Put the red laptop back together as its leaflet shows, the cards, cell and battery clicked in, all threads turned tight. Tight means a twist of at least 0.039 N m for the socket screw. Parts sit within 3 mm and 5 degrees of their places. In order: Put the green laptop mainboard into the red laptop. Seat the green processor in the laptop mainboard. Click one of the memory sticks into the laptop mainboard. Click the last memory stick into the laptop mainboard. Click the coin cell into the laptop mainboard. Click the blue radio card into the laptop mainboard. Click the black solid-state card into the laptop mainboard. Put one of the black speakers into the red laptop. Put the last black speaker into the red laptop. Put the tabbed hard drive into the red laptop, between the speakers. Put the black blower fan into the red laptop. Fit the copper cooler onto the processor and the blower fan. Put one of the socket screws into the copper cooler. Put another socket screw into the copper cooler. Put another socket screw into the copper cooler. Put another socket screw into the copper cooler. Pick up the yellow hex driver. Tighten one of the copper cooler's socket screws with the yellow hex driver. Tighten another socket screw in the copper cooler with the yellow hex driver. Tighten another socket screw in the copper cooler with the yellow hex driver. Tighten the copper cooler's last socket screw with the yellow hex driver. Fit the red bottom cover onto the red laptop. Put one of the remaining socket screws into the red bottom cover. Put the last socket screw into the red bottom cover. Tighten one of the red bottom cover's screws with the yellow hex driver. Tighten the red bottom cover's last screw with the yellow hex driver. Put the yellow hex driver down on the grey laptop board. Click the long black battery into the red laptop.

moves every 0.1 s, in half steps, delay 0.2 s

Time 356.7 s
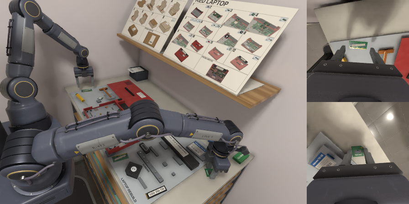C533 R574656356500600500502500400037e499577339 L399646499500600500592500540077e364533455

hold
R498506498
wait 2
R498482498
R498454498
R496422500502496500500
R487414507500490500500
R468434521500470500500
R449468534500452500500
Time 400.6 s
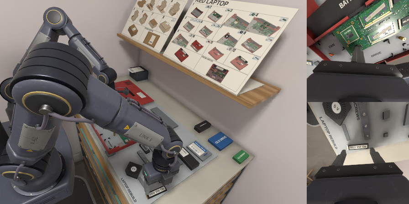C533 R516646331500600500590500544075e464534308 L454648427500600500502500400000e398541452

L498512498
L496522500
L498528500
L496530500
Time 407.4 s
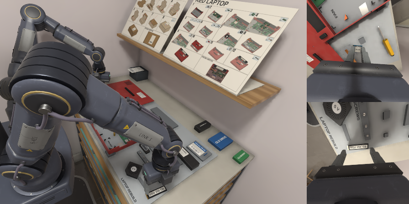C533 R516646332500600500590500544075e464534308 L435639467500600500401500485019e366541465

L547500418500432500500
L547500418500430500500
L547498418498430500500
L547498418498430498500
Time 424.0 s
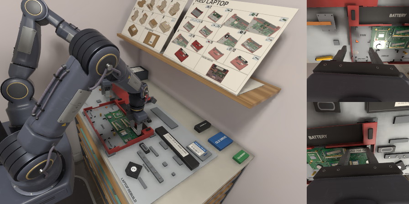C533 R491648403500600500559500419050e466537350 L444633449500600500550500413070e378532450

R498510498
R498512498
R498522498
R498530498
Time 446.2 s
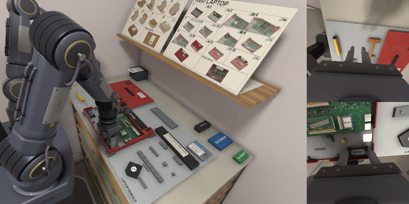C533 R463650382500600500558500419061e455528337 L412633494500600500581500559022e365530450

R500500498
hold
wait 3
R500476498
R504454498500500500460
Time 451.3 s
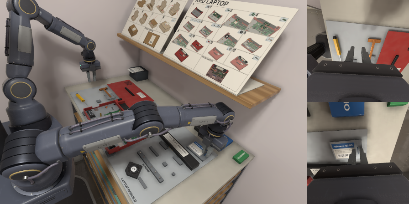C533 R573652376500600500561500421011e500583348 L412633494500600500581500559022e365530449

R498498500500500500488
hold
hold
hold
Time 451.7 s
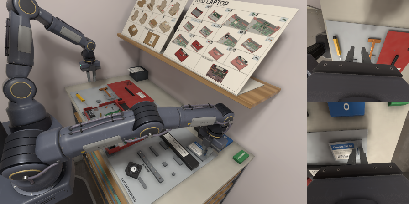C533 R573652376500600500561500421007e500584348 L412633494500600500581500559022e365530449

hold
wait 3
R494476497
R489454493
R474444480
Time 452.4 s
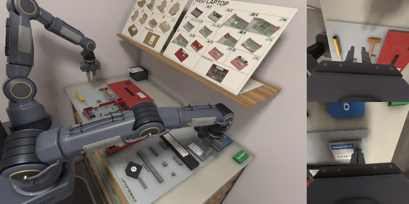C533 R573652376500600500561500421001e500582348 L412633494500600500581500559022e365530449

R453452468
R438456457
R432460456
R421468472
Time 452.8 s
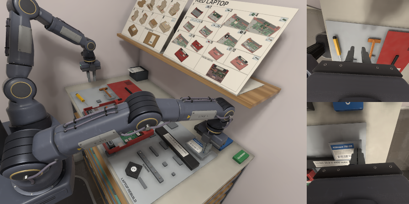C533 R566642371500600500561500421001e494564340 L412633494500600500581500559022e365530449

R408480500500500502500
R398490525
R397496535
R393498539500502502500
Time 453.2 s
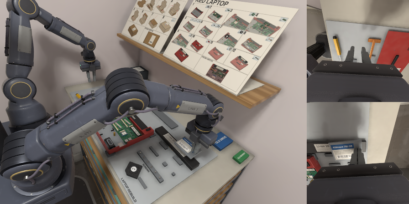C533 R549637368500600500561500421001e483548334 L412633494500600500581500559022e365530449

R393498539e457458494
R393498537e459464493
R391498539
R391498537500502500500
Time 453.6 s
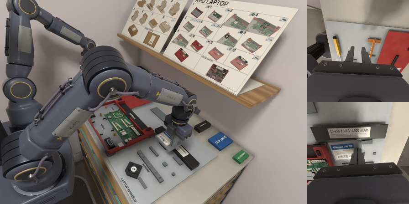C533 R528637376500600500560500420001e473538333 L412633494500600500581500559022e365530450

R393498537
R393498539
R393498539
R393498537
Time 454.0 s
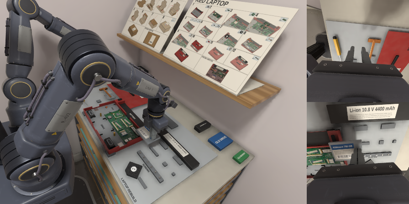C533 R505637384500600500560500420001e464532333 L412633494500600500581500559022e365530450

R391498537500502502500
R391498539
R393498539
R393498539
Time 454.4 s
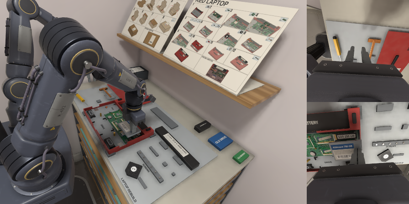C533 R483637392500600500559500419001e458529336 L412633494500600500581500559022e365530450

R395498537500502500500
R410512530
R432532524
R463542513
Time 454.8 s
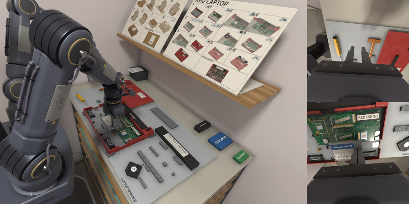C533 R461637400501600500558499419001e452527342 L412633494500600500581500559022e365530450

R484538505
R496524498
R500510496
hold
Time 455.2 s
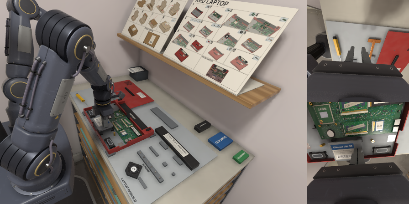C533 R454645402500600499558499419001e452529349 L412633494500600500581500559022e365530450

hold
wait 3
R502498498
hold
hold
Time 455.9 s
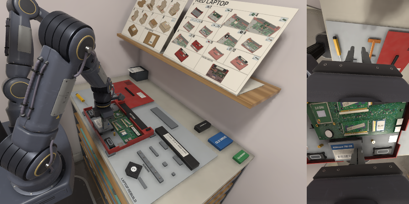C533 R454646402500600500558499419001e452529349 L412633494500600500581500559022e365530450

hold
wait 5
R498498500512500497500
R498498500522500494500
R498504498518500495500
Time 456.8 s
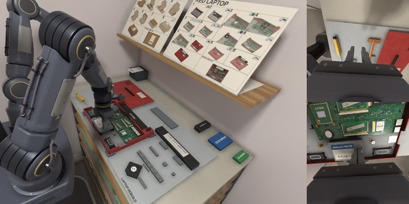C533 R454646402501600502558501419001e452529348 L412633494500600500581500559022e365530450

R500510498
R502508498502500500500
R502502496500500500500
R501498494498500498500
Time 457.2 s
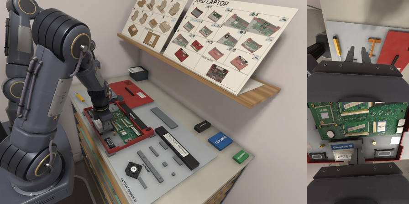C533 R454647402503599510558506419001e451528347 L412633494500600500581500559022e365530450

R500498496494500495500
R498500496494500495500
R496500494494500499500
R496500494494500502500
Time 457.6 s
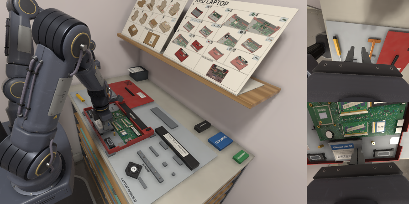C533 R454647402506600507558502419001e450528349 L412633494500600500581500559022e365530450

R498500496495500506500
R496502498495500506500
R496502500
R498504500496500504500
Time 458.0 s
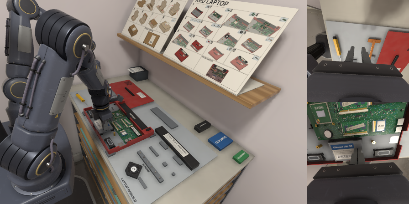C533 R454648402503600503558501419001e451529350 L412633494500600500581500559022e365530450

R500506498497500506500
hold
R500502498
hold
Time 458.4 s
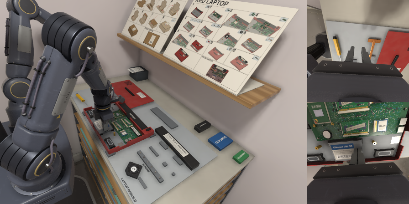C533 R454649402500600500558500419001e453530351 L412633494500600500581500559022e365530450

hold
R500500498
R500500498500500500510
R500498498500500500508
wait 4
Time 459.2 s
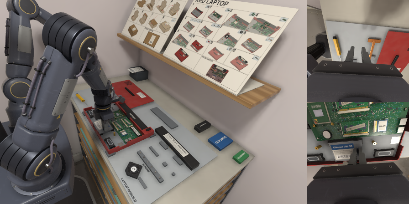C533 R454649402500600500558500419008e453530351 L412633494500600500581500559022e365530450

R500476496
R503456492500498500540
R520450472500490500540
R538462449500482500540
R554478425500476500540
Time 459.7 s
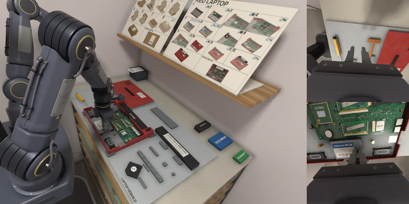C533 R455643401500600500559500420008e452528344 L412633494500600500581500559022e365530450

R563492414500472500540
R567500410500468500534
R567500410500468498500
R565500410500468498500
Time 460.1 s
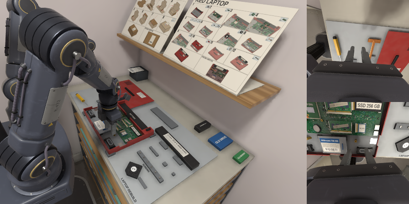C533 R467639386499600501573501432055e454526328 L412633494500600500581500559022e365530450

R567498408498468498500
R567500410498468500500
R567500412498470500500
R558510423500472498500
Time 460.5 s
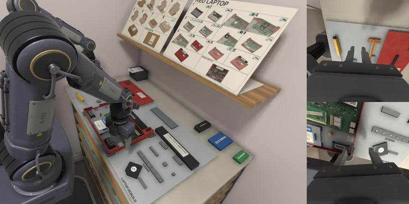C533 R481639367500600500587500450068e452526317 L412633494500600500581500559022e365530450

R545518438500478498500
R527526464500486498500
R509526485
R500518496
